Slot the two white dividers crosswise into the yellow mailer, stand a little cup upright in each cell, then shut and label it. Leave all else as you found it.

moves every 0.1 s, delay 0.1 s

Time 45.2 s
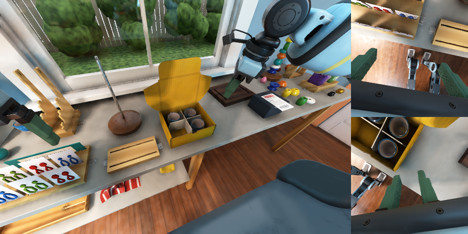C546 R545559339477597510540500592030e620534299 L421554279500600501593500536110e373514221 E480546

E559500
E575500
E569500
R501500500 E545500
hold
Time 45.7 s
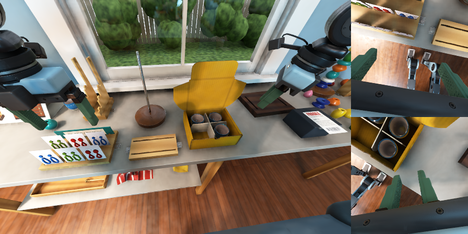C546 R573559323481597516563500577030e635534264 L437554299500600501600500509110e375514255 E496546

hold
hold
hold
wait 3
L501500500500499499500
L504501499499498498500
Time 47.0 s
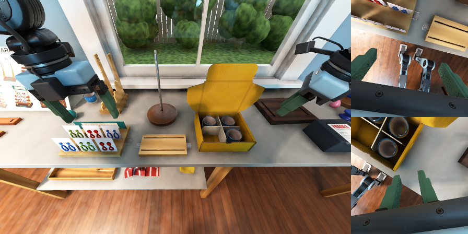C546 R580559317482597517569500572030e637534254 L448554302513599496599488512110e377517265 E500546

L522497495492487485500e496502496
L525494495490484483500e495504496
L527492495488482481500e495507497
L527488497485480480500e494507496
L528483499483478479500e494508496
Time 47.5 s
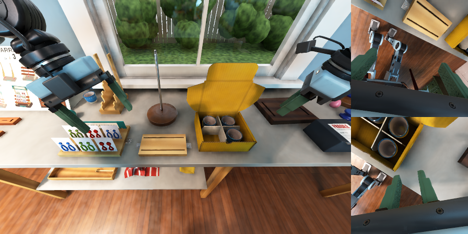C546 R580559317482597517569500572030e637534254 L461551299545588487583464543110e374519263 E500546

L528479503480476478500e493508495
L526474507477474477500e493507494
L522470512475473476500e493509494
L518467518472472475500e493510494
L512464525468471474500e493508493
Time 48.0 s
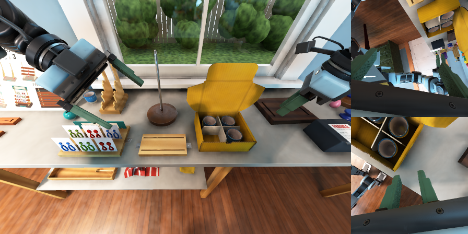C546 R580559317482597517569500572030e637534254 L474539302580559487540464584110e372522261 E500546

L505463532465471474500
L497464539463471473500
L488467545461471472500
L479472550459471471500
L469479554457471469500
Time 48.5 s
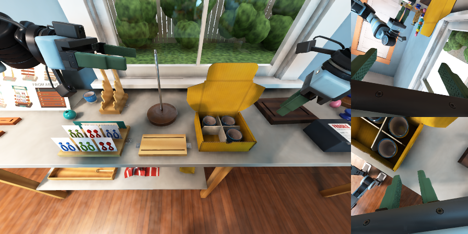C546 R580558317482597517569500572030e637534254 L473518324598507520479532593110e367528257 E500546

L459489556456471468500
L450499557456472467500
L444510554457472466500
L441518549459472466500
L440520542463472467500
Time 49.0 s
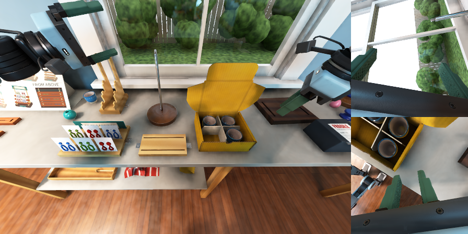C546 R580558317482597517569500572030e637534254 L451516350574489566486594532110e365532253 E500546

L440519535467472468500
L443519527470473470500
L446521520473474471500
L447525513475474472500
L450528506476474472500
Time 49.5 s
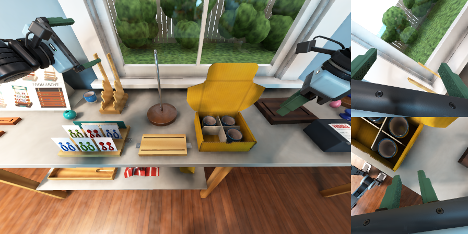C546 R580558317482597517569500572030e637534254 L419527368530507595544588480110e363533250 E500546

L455529499477474474500
L460530493478475476500
L464531489480476477500
L468530485481476479500
L473529481481477481500
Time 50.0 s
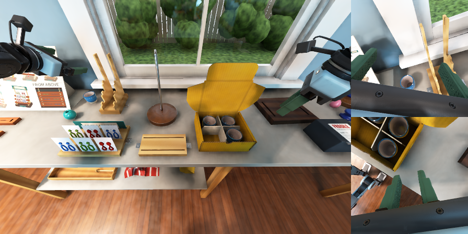C546 R580558317482597517569500572030e637534254 L394545365494544589590540486110e362534249 E500546

L478526479483479483500
L481523478484480484500
L484521477485481486500
L488518477486483488500
L491515479488485490500
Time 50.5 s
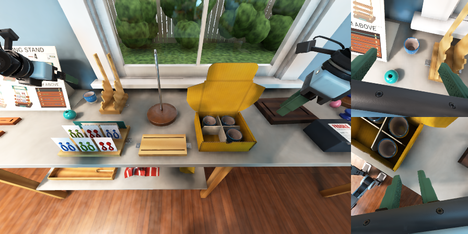C546 R580558317482597517569500572030e637534254 L384557355483570569599512512110e362534248 E500546

L493513480489487492500
L494511482491489494500
L495508485492491495500
L497506488493492495500
L499504491495494496500
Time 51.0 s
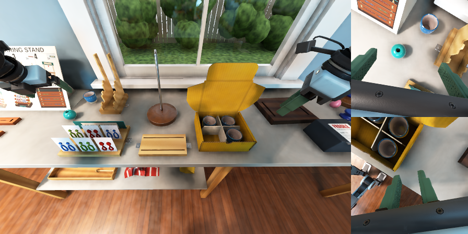C546 R580558317482597517569500572030e637534254 L380564344481585549594501535110e362534247 E500546

L499503493497496498500
L499502496
L500501499499500500500
L500500500
hold
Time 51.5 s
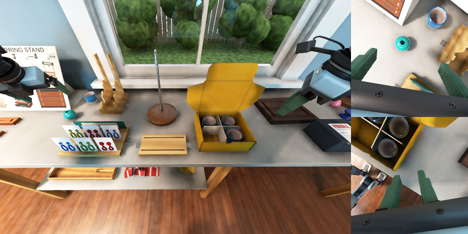C546 R580558317482597517569500572030e637534254 L379565341481588544592500540110e362534247 E500546

hold
L500508512500500500483
L499515525500500500466
R500501501 L499519530
L500518529500500500472e512502521
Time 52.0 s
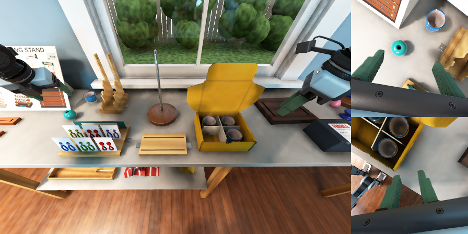C546 R580558317482597517569500572030e637534254 L379569348481588544592500540079e364535251 E500546

L500518528e513502521
L499518529501500500479e514502522
Re500498499 L499519529
L500516529501500500479
L500516529
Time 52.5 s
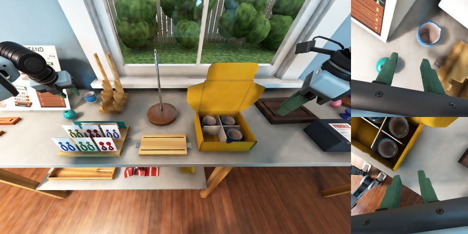C546 R580559317482597517569500572030e637533253 L379580365481588544592500540027e373537266 E500546

L500517527
L500510517
hold
L499499500
hold
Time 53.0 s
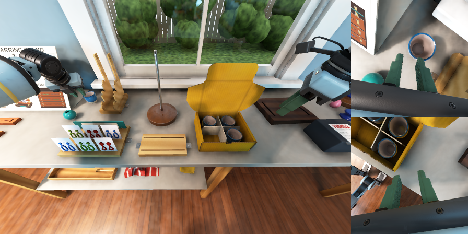C546 R580559317482597517569500572030e637533253 L379584373481588544592500540023e379539272 E500546

L499501502
L494505512
L490509521
L491513521
L494516514
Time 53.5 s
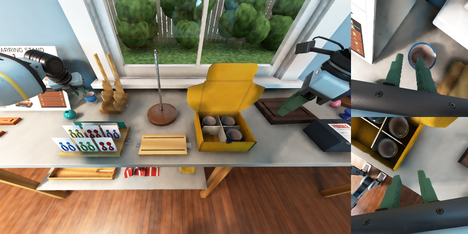C546 R580559317482597517569500572030e637533253 L376587379481588544592500540023e383540276 E500546

L496518507
L498519502
L500512500
hold
L500500500
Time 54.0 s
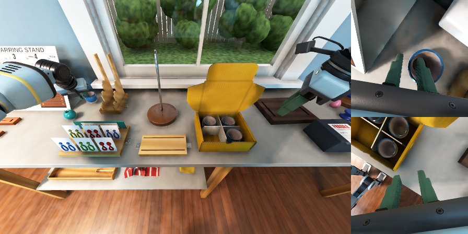C546 R580559317482597517569500572030e637533253 L374595381481588544592500540023e388545280 E500546

L500500500500500500476
hold
hold
hold
hold
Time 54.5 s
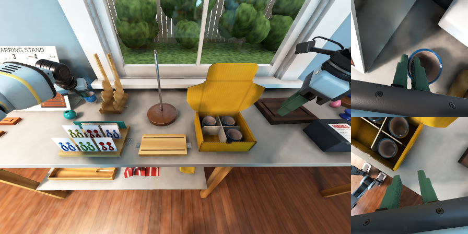C546 R580559317482597517569500572030e637533253 L374595381481588544592499540008e388545280 E500546

hold
L503482492
L506465482
L509458469500504500500e468480472
L512463460500508500500e464483464
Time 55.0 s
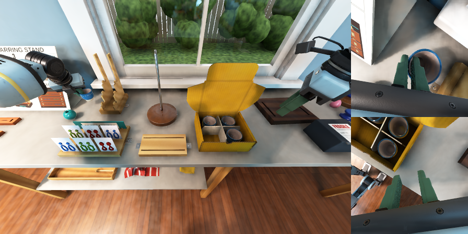C546 R580559317482597517569500572030e637533253 L377583374482588545593500538007e379539273 E500546

L514467454499510500500e466487461
L519470453499511500500e472490464
L527472457500510499500
L535478462500510499500
L546485469499509499500
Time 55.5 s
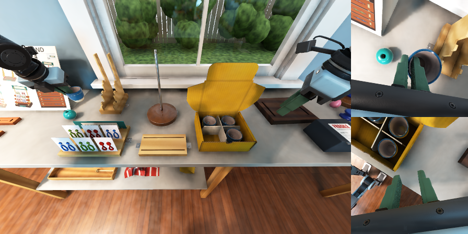C546 R580558317482597517569500572030e637533253 L387569353489587548598500522007e367534257 E500546

L554491474499509500500
L561494478499509500500e506494508
L565496480499509499500e510491514
L566496481500508499500
L565497481500508500500
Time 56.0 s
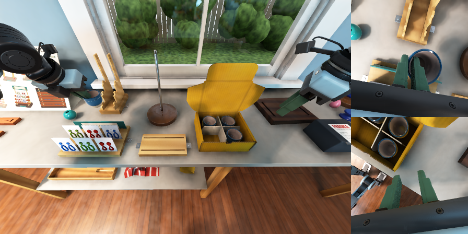C546 R580559317482597517569500572030e637533253 L418565340497588548600500506007e367532258 E500546

L564498482500509500500
L563500484500509500500e524493527
L563502486500507499500e529491529
L562503488500505499500e534494531
L562506489500504500500e540494532
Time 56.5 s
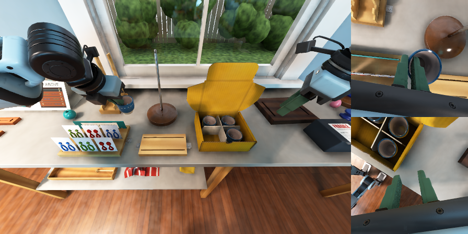C546 R580558317482597517569500572030e637533253 L456565331504588548600500491007e383528275 E500546

L562508491500504500500e543497531
L562508492500504500500e546496528
L562508492500504499500
L561508492500504499500
L557507493500504500500
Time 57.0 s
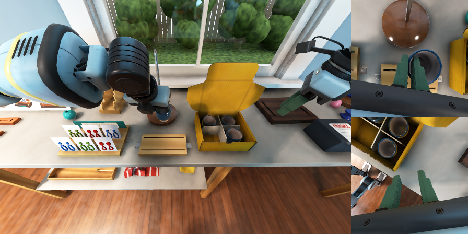C546 R580558317482597517569500572030e637533253 L490569327508588547599500484007e410526290 E500546

L535504496500503500500
L512501498
hold
L498500500
hold
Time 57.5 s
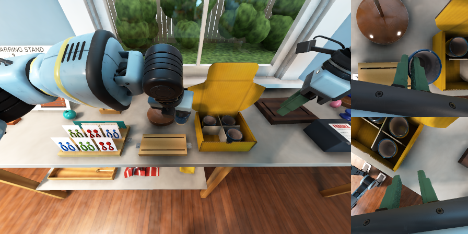C546 R580558317482597517569500572030e637533253 L499570326509588547598500481007e418527293 E500546

hold
B499498500
B497494500
B494487500
B490479500
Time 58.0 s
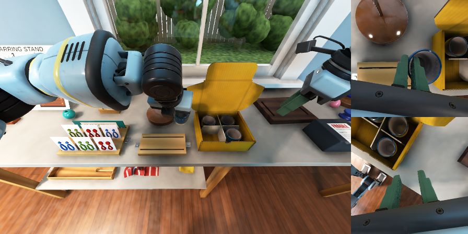C546 R580558317482597517569500572030e637533253 L499571326509588547598500481007e417527293 E500546

B488473499
B486469499
B485468500
B485467500
B485468500
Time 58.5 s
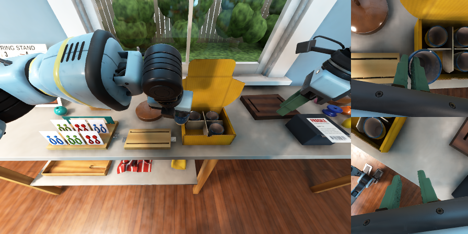C546 R580558317482597517569500572030e637533253 L499570326509588547598500481007e418527293 E500546

R500500500 B487471499
B489475500
B491481500
B494488500
hold
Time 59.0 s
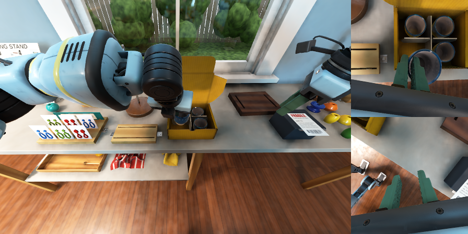C546 R580558317482597517569500572030e636533254 L499570326509588547598500481007e416527293 E500546

hold
hold
hold
hold
hold
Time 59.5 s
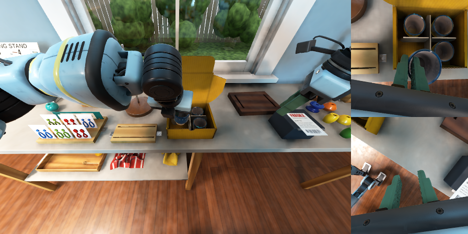C546 R580558317482597517569500572030e637533253 L499570326509588547598500481007e417527293 E500546

hold
L501507516500499500500
L502516529
L502526522500499500500
L500533509
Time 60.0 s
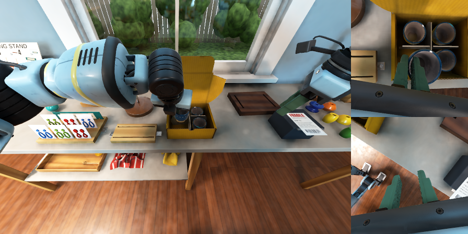C546 R580558317482597517569500572030e637533253 L499575333508588547598500482007e419530294 E500546

L500535502e498516501
L500535500
L500529499
L500521499
L500510500
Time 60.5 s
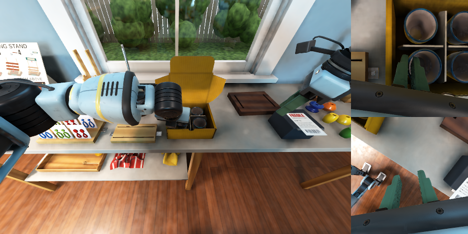C546 R580559317482597517569500572030e637533253 L500593334508588547598500483007e419539295 E500546

L500503500
hold
hold
R483492518501491502500 L500501500499500500510
R467483535502483505500 L500498500499500500507
R459479542502479506500 L500480501500500500500
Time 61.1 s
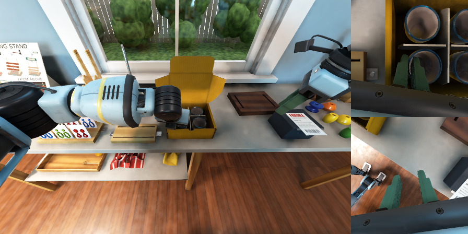C546 R575556322479596516562501578030e632532262 L499594335509588547598500483017e419541295 E500546

R460479541502479506500 L499461502501501500505e499478499
R460479540503479506500 L497453504500508500500e490473496
R460479540503479506500 L494454509500516500511
R461479540503480505500 L490457514500524500500
R462481539503481505500 L488461516500528500504
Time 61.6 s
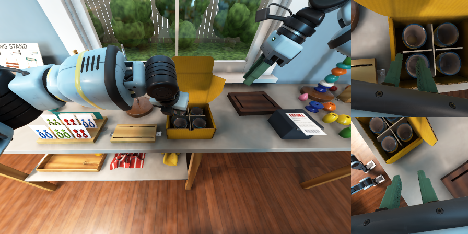C546 R555546342464593509531503595030e614528279 L498576337514588546596500471026e415531293 E500546

R469484531502484504500 L490469514500525500500
R477487524502488503500 L493478510500520500500
R481488521502490503500 L494482508500517500500
R482490519502491503500 L493482508500517500500
R488493512501494502500 L490479511500522500500
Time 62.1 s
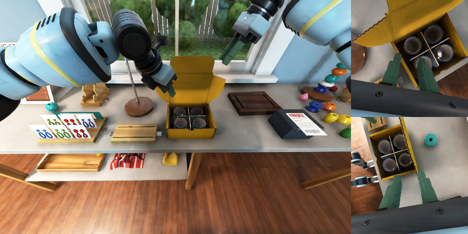C546 R538537359456590500501501600030e583520293 L493559343533588535573500432030e407528290 E500546

R496498505 L486477515500528500500
L483482519500532500500
L481492522500533500500e512501505
L479502524501531500500
L478508525501528500500
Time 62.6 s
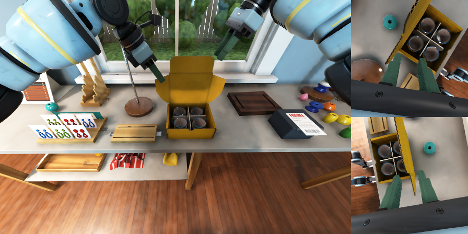C546 R536536361455589499498500600030e579518293 L484550353546588512527499404030e412529292 E500546

L482510520501521500500
L491506510501510500500
hold
hold
hold
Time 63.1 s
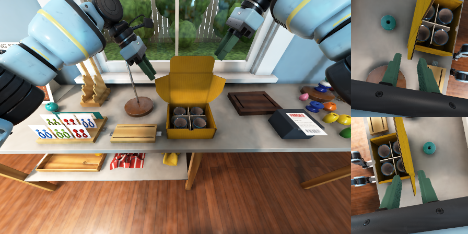C546 R536536361455589499498500600030e579518293 L478553359548588501503500400030e418530294 E500546

hold
hold
R500499500
hold
hold
hold
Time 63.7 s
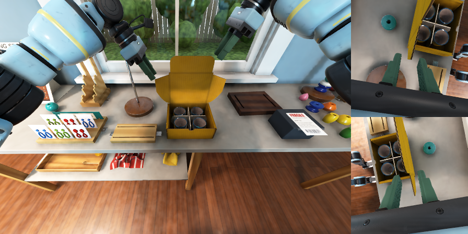C546 R536536361455589499498500600030e579518293 L478553359548588501503500400030e418530294 E500546

R489507499 L505508499500501500500
R478513498e502507500 L511517499
R474516497500501500500 L513521499
R476514497 L512518498
R485509498 L508511498
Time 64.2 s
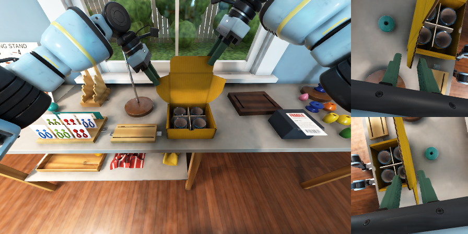C546 R528541360455589499499500600030e580521294 L482560359548588501502500400030e419533294 E500546

hold
hold
R500500500500500500470 L500500500500500500470
R500500500
hold
hold
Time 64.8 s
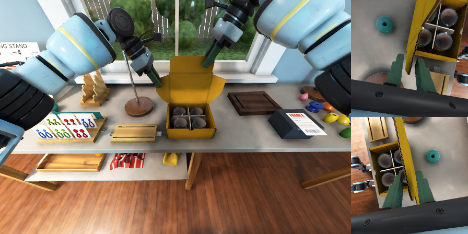C546 R525542359455589499499500600009e579522294 L484562358548588501502500400007e419535294 E500546

hold
hold
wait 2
R501501498508500500500
R501501496516500500500
R501502494519500500500
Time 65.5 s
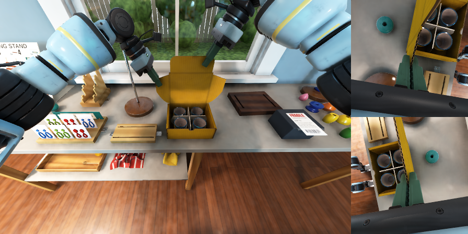C546 R525542359455589504499495600002e583523294 L484562358548588501502500400002e419535294 E500546

R501503494519500500500
R501504494523499500500e539510485
R501505493528499500500e540511482 Le500499500
R501507493531500500500e539515480 Le500498500
R501509493534500500500
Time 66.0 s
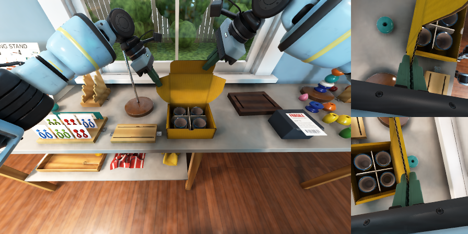C546 R525543356454579541500454589002e604529286 L484562359548588502502501400002e419534294 E500546

R501510494534499500500
R501510495531499499500e525518482
R501511496528499499500e518521486
R501511497527499500500e512532489
R500511497527499500500e507547490
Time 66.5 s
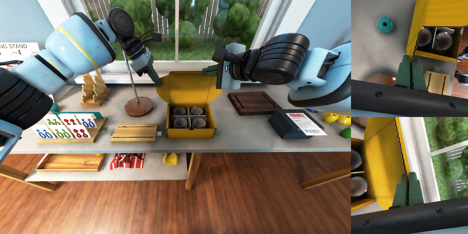C546 R525546353454540579500411545002e619539277 L484562358548588502502501400002e418534294 E500546

R500511498526499500500e501557489
R500510499526500500500e496561487
R500510500526500500500e491563483
R499509501525499500500e485565480
R499508501526500500500e476568476
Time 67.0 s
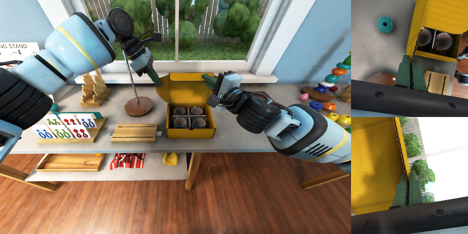C546 R525550352454490588501401489002e616577268 L484562359548588502502501400002e418534294 E500546

R500508501524500500500e468566473
R500506500515500499500e475543480
R500504500
hold
hold
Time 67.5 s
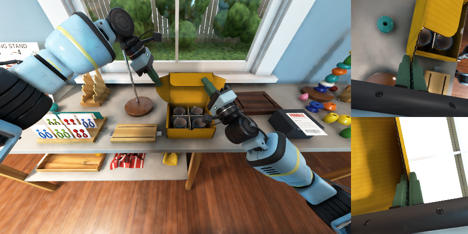C546 R525553352454466582501408462002e607595260 L484562359548588502502501400002e418534294 E500546

R500503500499500500534
hold
hold
hold
hold
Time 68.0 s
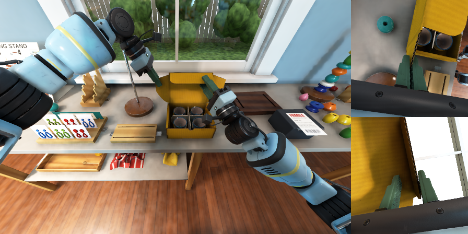C546 R525553352454467582501407463036e607595260 L484562359548588502502501400002e419534294 E500546

hold
R510500497495500500500
R528501492486500500500
R537501492478499500500
R531502496474499500500
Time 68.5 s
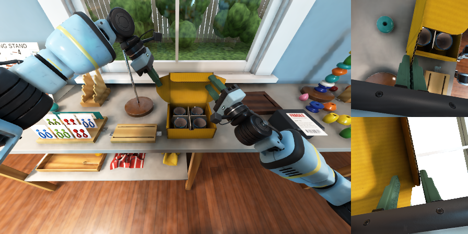C546 R533553350454478586501403476036e615589259 L484562358548588501502500400002e419534294 E500546

R522502501473500500500
R516501504473500499500
R513499505474499499500
R512499506474499500500
R511499506473500500500
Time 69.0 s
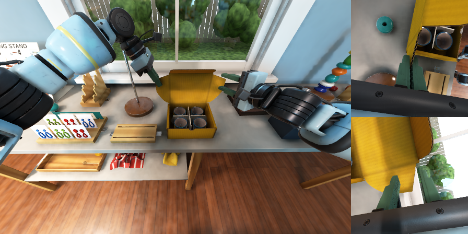C546 R544553352453525585500404528036e631556261 L484562358548588501502500400002e419534294 E500546

R510499505472500500500
R509499504470499501500
R510498505467499501500
R508498505465499500500
R506499505465499500497
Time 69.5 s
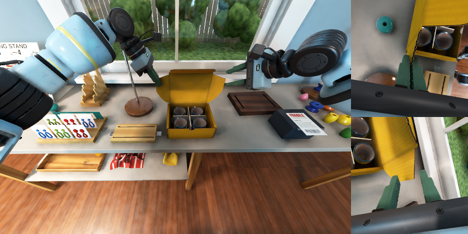C546 R549552355453563562500430572036e628545268 L484562359548588501502500400002e419534294 E500546

R503501506466500500500
R501501507468500500497
R499502507471500500500
R499503507475500500500
R499503507478500500500
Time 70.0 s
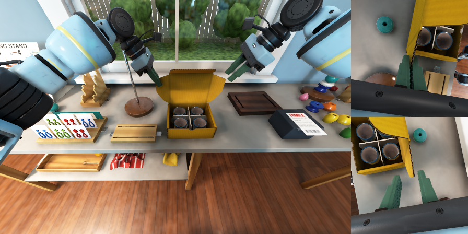C546 R550553358452586515499482598030e609536284 L484562358548588501502500400002e419534294 E500546

R499502505485501500500
hold
R501501500
hold
R500501501500500500500
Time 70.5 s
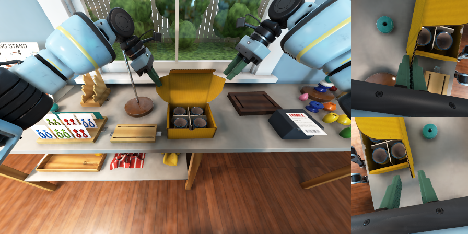C546 R549553359452588500499500600030e597532290 L484562359548588501502500400002e419534294 E500546

R497506501e501499499
R493514502
R492518502500499500500
R490519503
R493514502
